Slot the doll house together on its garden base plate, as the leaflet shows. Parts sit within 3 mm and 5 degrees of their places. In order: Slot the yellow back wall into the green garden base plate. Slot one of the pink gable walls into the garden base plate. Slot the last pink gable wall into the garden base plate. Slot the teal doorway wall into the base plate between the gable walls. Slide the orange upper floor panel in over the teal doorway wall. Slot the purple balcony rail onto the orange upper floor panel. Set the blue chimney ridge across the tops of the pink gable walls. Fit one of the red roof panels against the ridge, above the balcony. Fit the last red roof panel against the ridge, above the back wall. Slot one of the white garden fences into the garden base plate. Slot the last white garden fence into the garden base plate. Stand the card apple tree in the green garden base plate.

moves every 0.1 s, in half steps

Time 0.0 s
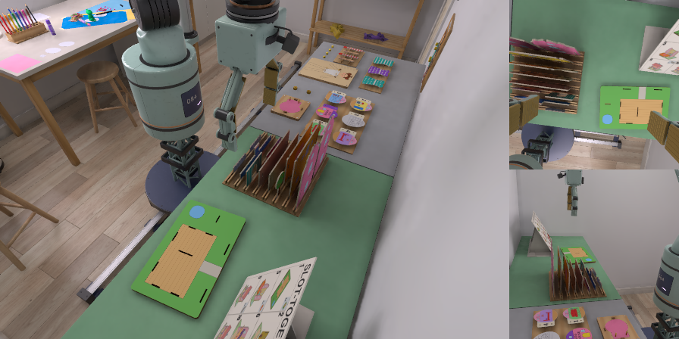C548 R498608379500600500453500412176e451451460

hold
B500499503
B500498509
B500495519
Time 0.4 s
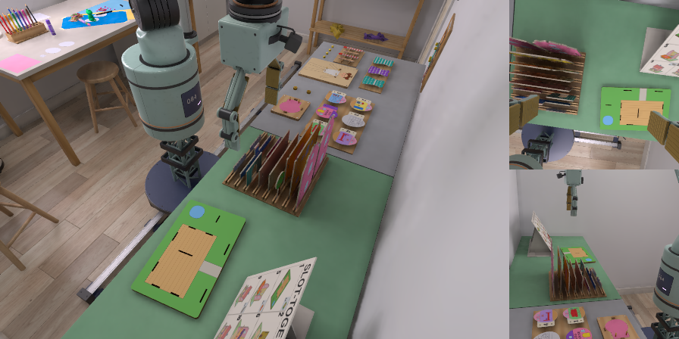C548 R500608380500600500454500411176e451451460

B500492529
B500489539
B499487547
B499485555
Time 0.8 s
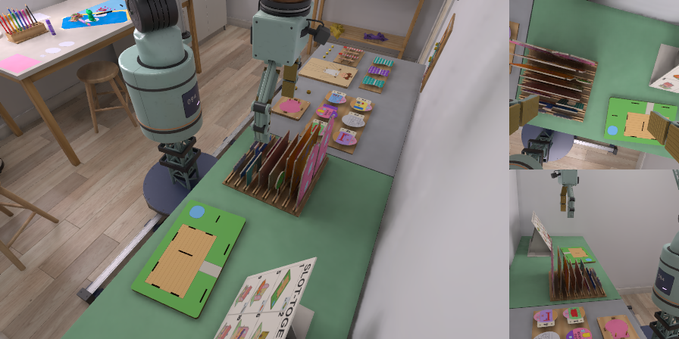C548 R515608388500600500465500407176e456451461

B498483563
B497481570
B496479575
B494478579
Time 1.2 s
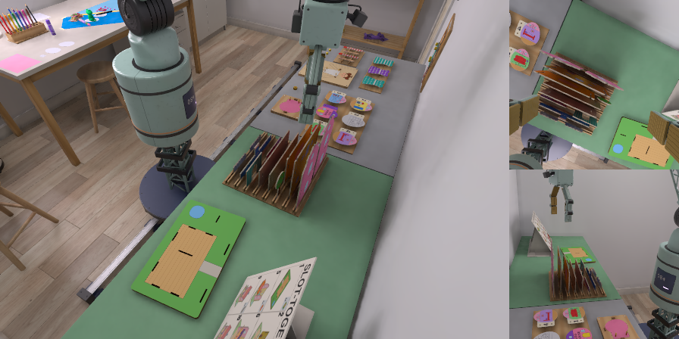C548 R537608406499600500484499401176e464451466

B492477583
B491477584
B490477586
B488477585
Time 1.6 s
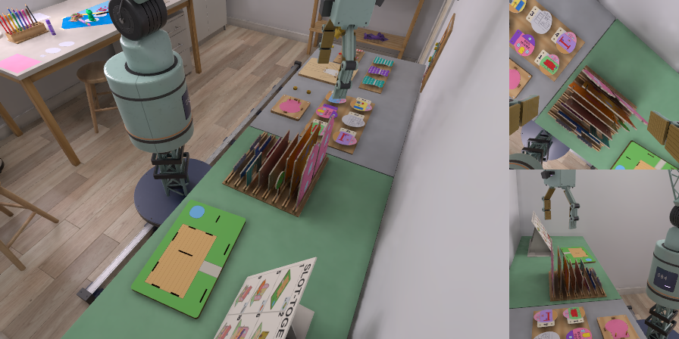C548 R555608434499600499509499400176e470451474

B487479584
B486481582
B486483578
B486484573
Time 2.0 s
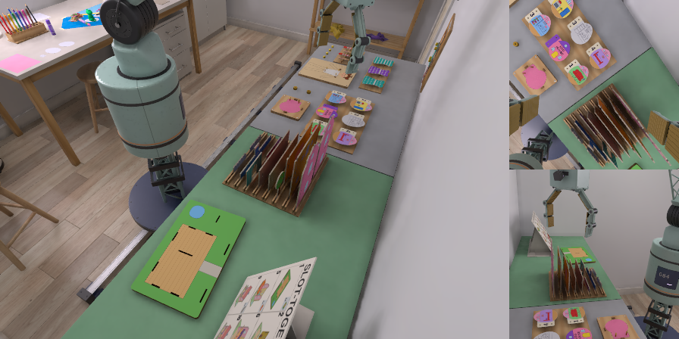C548 R563608464499600499531499405176e472451485

B487486566
B488489560
B489492552
B491493544
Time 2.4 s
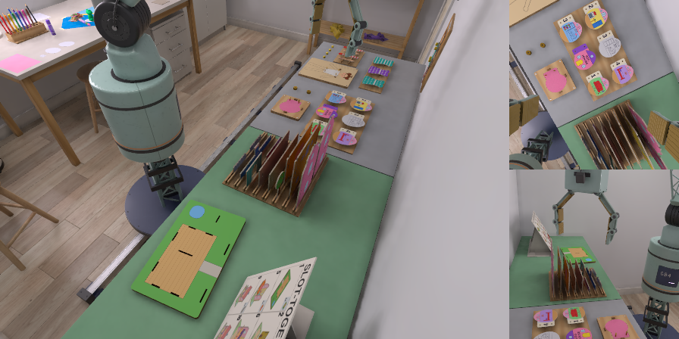C548 R563608488500600499547499412176e470451493

B493494535
B494496526
B496498516
hold
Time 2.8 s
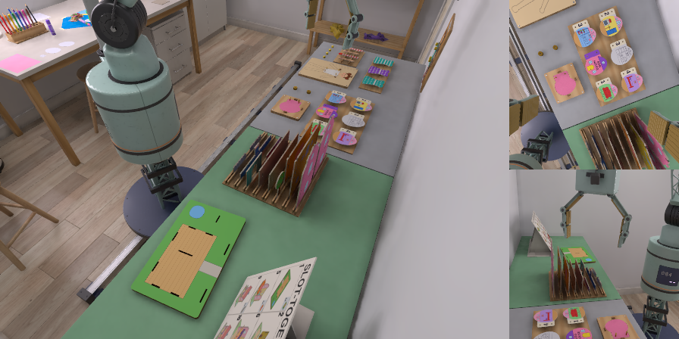C548 R562608497500600499553499415176e468451497

hold
hold
hold
hold
hold
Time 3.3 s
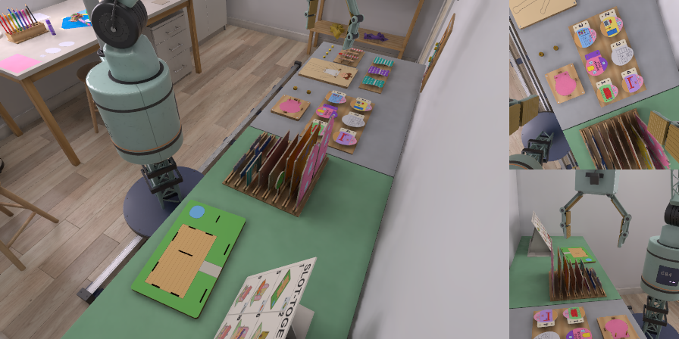C548 R562608497500600500552500415176e468451497

hold
R500498500e496504501
Re490510500
Re486518500
Re484522501
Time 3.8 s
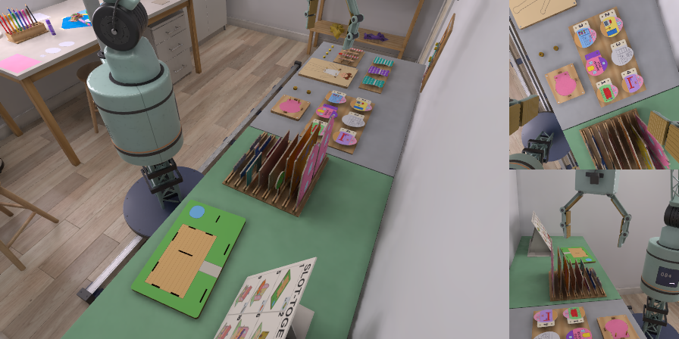C548 R562608497500600500552500415176e467453496

Re482526501
Re480528500
Re480532500
Re480534500
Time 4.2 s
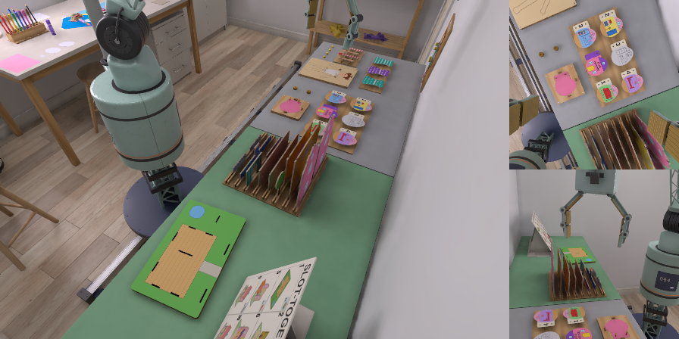C548 R562607497500600500552500415176e463459496

Re482534499
Re482532501
Re484530501
R500502500e488528500
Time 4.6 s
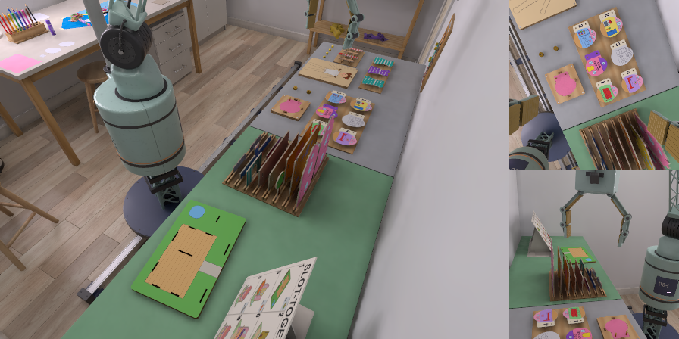C548 R562607497500600500552500415176e459465496

Re490524500
R500502500e494518501
Re496512501
hold
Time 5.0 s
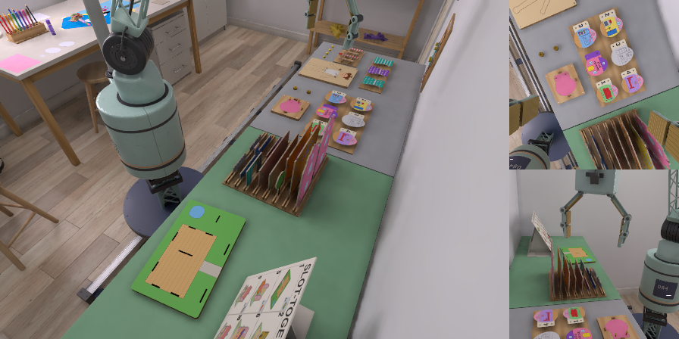C548 R562608497500600500552500415176e457469496

hold
hold
hold
R494504489500508500460
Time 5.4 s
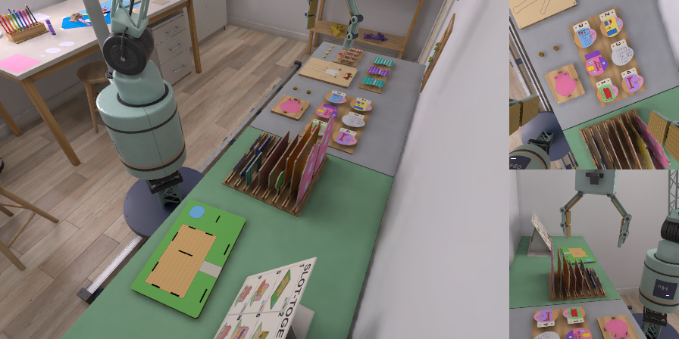C548 R562608497500600500552500415176e457469496

R487508474500520500460
R481510461500532500460
R480510453500542500460
R476510441500556500460
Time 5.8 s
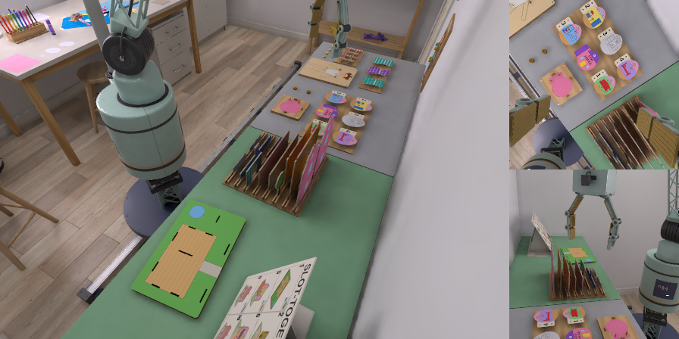C548 R558610489500600500529500404141e455469494

R473512430500566500460
R472510422498572500460
R474508419498574500460
R475504415498576500460
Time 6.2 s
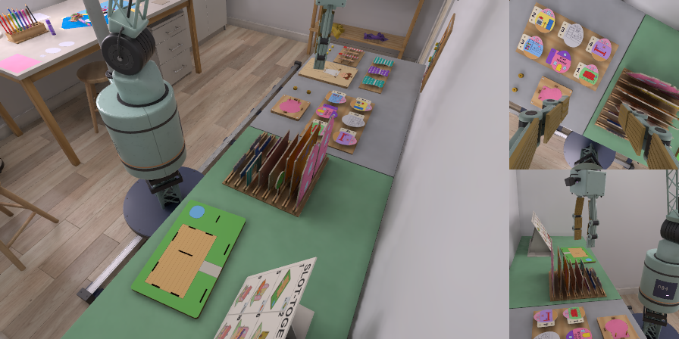C548 R553612473501600501476501403083e452467488

R477504413498576502460
R479504412498574502460
R482504412496574503460
R484504411496574503467
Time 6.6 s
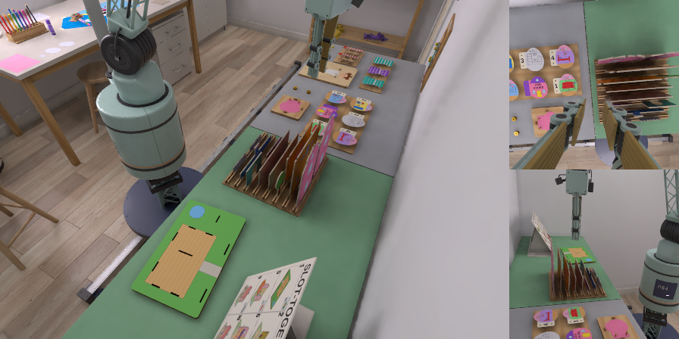C548 R549612454500600501429501429025e450467481

R487508413496574501500
R487510415496576501500
R487512417496576501500
R492518418496576503500
